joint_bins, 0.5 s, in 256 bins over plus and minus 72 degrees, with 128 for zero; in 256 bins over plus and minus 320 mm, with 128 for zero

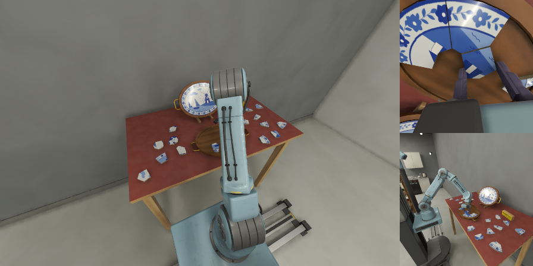R joints 12 37 -25 108 10 47 64, 482 -244 34, -1 0 -100, -80 60 1, 50. Torso joints 473. Base. Camera 15 152 625, 66 -29 -69, -40 -92 0

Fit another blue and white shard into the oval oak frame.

128 128 128 128 128 128 128 231 128 128 128 128
